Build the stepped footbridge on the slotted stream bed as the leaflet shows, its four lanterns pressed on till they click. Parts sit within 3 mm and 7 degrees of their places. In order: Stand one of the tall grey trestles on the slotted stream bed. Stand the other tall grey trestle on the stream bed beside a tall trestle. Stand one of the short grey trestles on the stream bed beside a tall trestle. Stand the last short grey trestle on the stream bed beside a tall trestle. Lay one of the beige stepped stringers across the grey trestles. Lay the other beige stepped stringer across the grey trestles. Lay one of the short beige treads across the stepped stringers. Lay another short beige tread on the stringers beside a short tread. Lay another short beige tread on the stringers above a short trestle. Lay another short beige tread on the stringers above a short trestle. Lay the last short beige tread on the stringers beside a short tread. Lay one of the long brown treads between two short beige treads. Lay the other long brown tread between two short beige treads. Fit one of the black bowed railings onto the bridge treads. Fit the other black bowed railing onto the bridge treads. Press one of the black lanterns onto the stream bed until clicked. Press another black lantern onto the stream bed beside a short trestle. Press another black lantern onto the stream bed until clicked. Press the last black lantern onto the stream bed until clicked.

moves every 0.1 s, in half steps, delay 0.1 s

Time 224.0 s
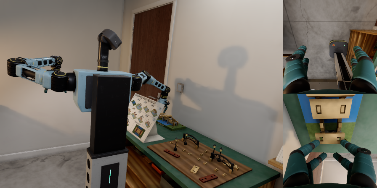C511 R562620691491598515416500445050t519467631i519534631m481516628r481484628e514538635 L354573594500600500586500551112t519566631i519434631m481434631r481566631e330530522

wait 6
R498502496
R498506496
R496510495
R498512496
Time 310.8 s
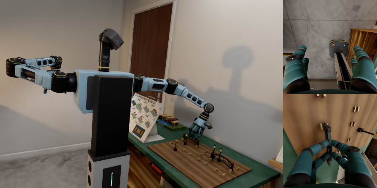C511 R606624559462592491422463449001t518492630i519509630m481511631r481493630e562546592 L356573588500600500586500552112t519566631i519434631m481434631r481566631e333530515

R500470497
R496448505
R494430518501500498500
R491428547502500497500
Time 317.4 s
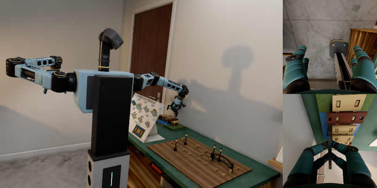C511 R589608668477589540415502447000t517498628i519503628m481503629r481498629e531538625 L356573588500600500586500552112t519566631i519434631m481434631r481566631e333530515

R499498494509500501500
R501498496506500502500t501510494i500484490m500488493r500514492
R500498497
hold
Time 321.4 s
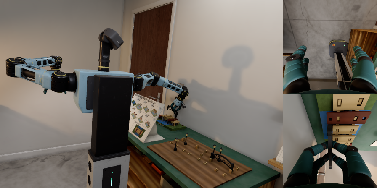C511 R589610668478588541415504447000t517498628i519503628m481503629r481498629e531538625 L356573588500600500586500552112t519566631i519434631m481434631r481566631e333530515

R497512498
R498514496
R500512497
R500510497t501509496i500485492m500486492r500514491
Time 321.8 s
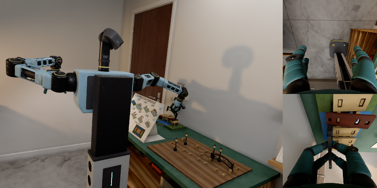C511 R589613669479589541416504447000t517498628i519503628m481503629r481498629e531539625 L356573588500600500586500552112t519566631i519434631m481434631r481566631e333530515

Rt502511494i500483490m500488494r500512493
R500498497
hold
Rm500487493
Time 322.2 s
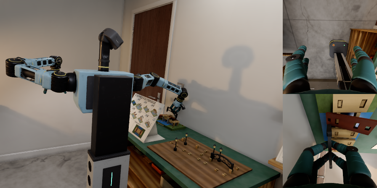C511 R589613669479589541416505446000t517497628i519503628m481503629r481498629e531540625 L356573587500600500586500552112t519566631i519434631m481434631r481566631e333530515

hold
hold
hold
hold
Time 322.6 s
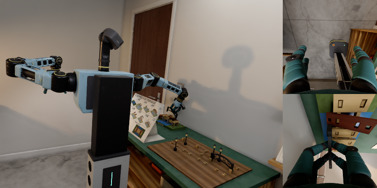C511 R589613669479589541416505447000t517497628i519503628m481503629r481498629e531539625 L356573588500600500586500552112t519566631i519434631m481434631r481566631e333530515

hold
R498494496
R498492496
R498488496
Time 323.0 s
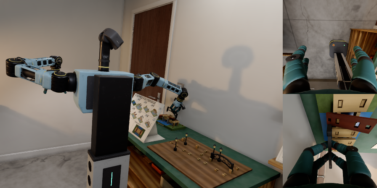C511 R589613669479589541416504447000t517498628i519503628m481503629r481498629e531539625 L356573588500600500586500552112t519566631i519434631m481434631r481566631e333530515

R500488497
R500486497
R500486497
R500482497
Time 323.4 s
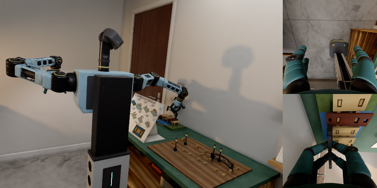C511 R589611668479589541416504447000t517498628i519503628m481503629r481498629e531538625 L356573588500600500586500552112t519566631i519434631m481434631r481566631e333530515

R500480497
R500478497
R498482499
R500486497t501511494i500483489m500488494r500511494
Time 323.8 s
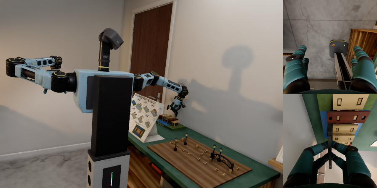C511 R589608669479589541416504447000t517498628i519503628m481503629r481498629e530537625 L356573588500600500586500552112t519566631i519434631m481434631r481566631e333530515

hold
hold
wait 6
R500500497497500498500
R498502499492500497500
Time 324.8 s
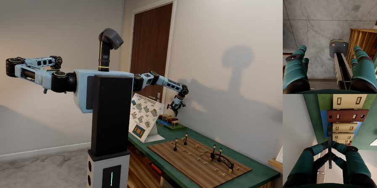C511 R589607669479589541416504447000t517498628i519503628m481503629r481498629e530537625 L356573588500600500586500552112t519566631i519434631m481434631r481566631e333530515

R498504499489500495500
R498506499489500495500
R498506499489500495500
R497506498489500495500
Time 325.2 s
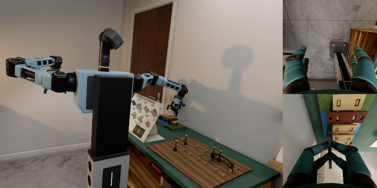C511 R589608669481591536416504446000t517498628i519503628m481503629r481498629e529538626 L356573588500600500586500552112t519566631i519434631m481434631r481566631e333530515

R498506496489500495500
R498506496487500493500
R500506497489500495500
R498506499487500493500
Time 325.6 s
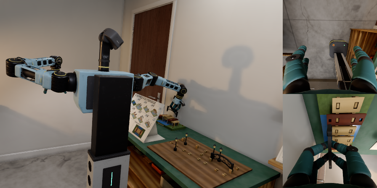C511 R589610668484594530416503446000t517498628i519503628m481503629r481498629e528539626 L356573588500600500586500552112t519566631i519434631m481434631r481566631e333530515

R498506499489500495500
R498506499489500495500
R500506497489500495500
R500506497489500495500
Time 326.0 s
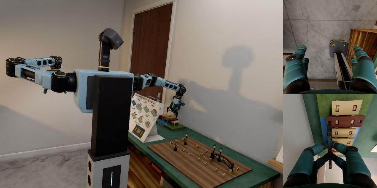C511 R589611668487597523416502446000t517498628i519503628m481503629r481498629e527541627 L356573588500600500586500552112t519566631i519434631m481434631r481566631e333530515

R500504497489500495500
R498502499
R500500497494500498500
Rt501512493i501482488
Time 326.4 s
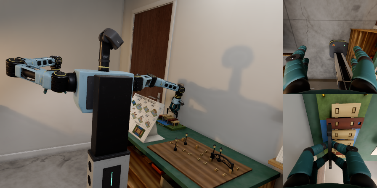C511 R589612669489598518416501446000t517498628i519503628m481503629r481498629e527542627 L356573588500600500586500552112t519566631i519434631m481434631r481566631e333530515

R500498497
hold
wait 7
R500502497
R500506497
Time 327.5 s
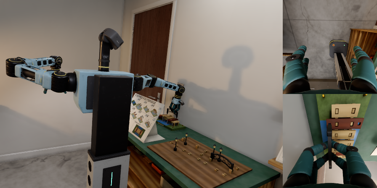C511 R589612669489598517416500446000t517498628i519503628m481503629r481498629e527543627 L356573588500600500586500552112t519566631i519434631m481434631r481566631e333530515

R500510497
R500512497
R500512497
R500512497i501482488m501489495r501510495
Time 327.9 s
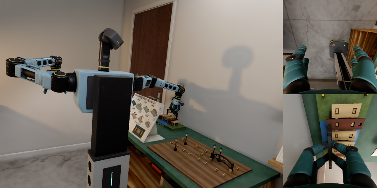C511 R589614669489598517416500446000t517498628i519503628m481503629r481498629e528544626 L356573588500600500586500552112t519566631i519434631m481434631r481566631e333530515

R498510496
R498508496
hold
R500502497i501482488m501489494r501511494
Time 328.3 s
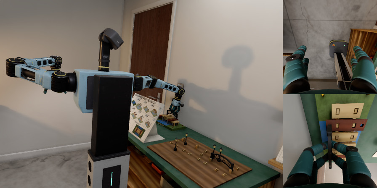C511 R589616668489598517416500446000t517498628i519503628m481503629r481498629e528544626 L356573588500600500586500552112t519566631i519434631m481434631r481566631e333530515

hold
hold
hold
Rt501511494i501484489m501490495r501510495
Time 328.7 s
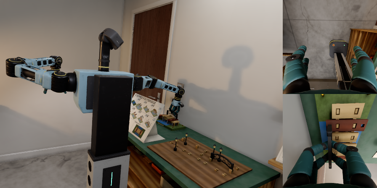C511 R589616669489598517416500446000t517498628i519503628m481503629r481498629e528545626 L356573588500600500586500552112t519566631i519434631m481434631r481566631e333530515

Rt500505498i500492496m500496498r500504498
Rt500499500i500501500m500501500r500499500
Rt500497500i500502500m500503500r500497500
Rt501495500i500504500m500504500r500495500
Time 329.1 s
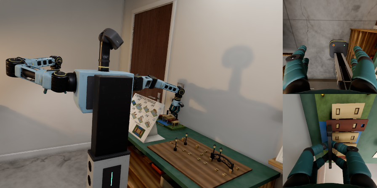C511 R589616669489598517416500446000t517497628i519504628m481504629r481497629e528545626 L356573588500600500586500552112t519566631i519434631m481434631r481566631e333530515

Rt501488501i500511501m500513501r500487501
Rt501485502i500515502m500516501r500484501
Rt501490502i500510502m500511501r500488501
Rt501496502m500505501r500495501
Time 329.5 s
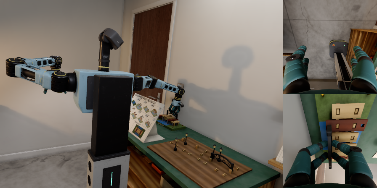C511 R589616669489598517416500446016t518483630i519516630m481516630r481484630e528545626 L356573588500600500586500552112t519566631i519434631m481434631r481566631e333530515

Ri500501501m500500501
hold
R498480496
R500456493
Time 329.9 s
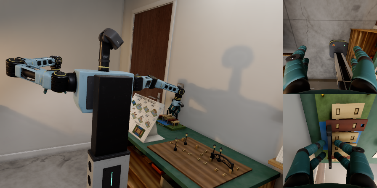C511 R589616668489598517416500446020t519482631i519518631m481518631r481482631e528544626 L356573588500600500586500552112t519566631i519434631m481434631r481566631e333530515

R503430472
R509416443
R515422407
R521440382498500499500
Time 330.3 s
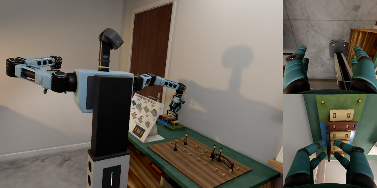C511 R590605662490598517416501446020t519482631i519518631m481518631r481482631e525538628 L356573588500600500586500552112t519566631i519434631m481434631r481566631e333530515

R524466364
R524486357
R526498354
R525504353497498500500e524502490
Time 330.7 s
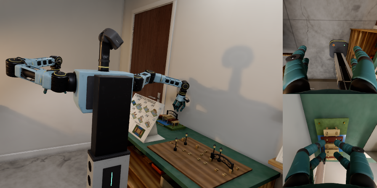C511 R595601637490598517416501446020t519482631i519518631m481518631r481482631e525534627 L356573588500600500586500552112t519566631i519434631m481434631r481566631e333530515

R525506353e531508488
R525508353497498498500
R526508351
R525508353497500498500
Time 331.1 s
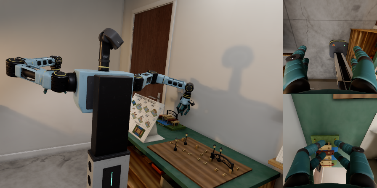C511 R599602617491598516416501445020t519482631i519518631m481518631r481482631e530535625 L356573588500600500586500552112t519566631i519434631m481434631r481566631e333529515

R526506354
R526506354
R526506354497500500500
R525508355
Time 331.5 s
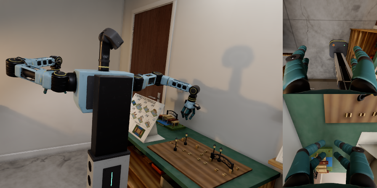C511 R603603593491598515416501446020t519482631i519518631m481518631r481482631e541537619 L356573588500600500586500552112t519566631i519434631m481434631r481566631e333529515

R525508355497500498500
R523508354
R523506354497500498500
R523506354
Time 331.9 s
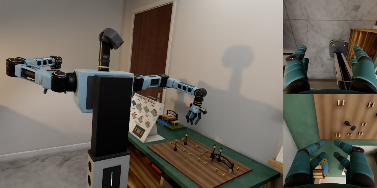C511 R607605570492599514416501445020t519482631i519518631m481518631r481482631e552539608 L356573588500600500586500552112t519566631i519434631m481434631r481566631e333529515

R525508355
R526508354497500498500
R526508354
R526506354
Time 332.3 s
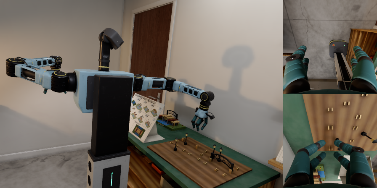C511 R611606547492599513416500445020t519482631i519518631m481518631r481482631e562543593 L356573588500600500586500552112t519566631i519434631m481434631r481566631e333529516

R524508360
R523512366497498498500
R518520385
R515530407
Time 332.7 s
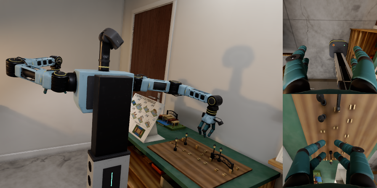C511 R616609523492599512417500445020t519482631i519518631m481518631r481482631e568546574 L356573587500600500586500552112t519566631i519434631m481434631r481566631e333529516

R509534440
R506530467
R502522487
hold
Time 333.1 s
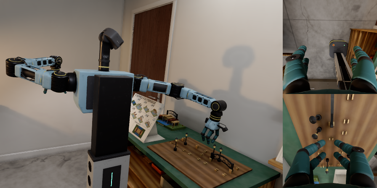C511 R617613518492599512417500445020t519482631i519518631m481518631r481482631e569549566 L356573587500600500586500552112t519566631i519434631m481434631r481566631e333529516

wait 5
R500500500
hold
R499500502
hold
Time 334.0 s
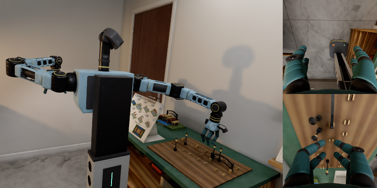C511 R617614518493599511417500445020t519482631i519518631m481518631r481482631e569549566 L356573587500600500586500552112t519566631i519434631m481434631r481566631e333529516

hold
hold
hold
B494500500
B482500500
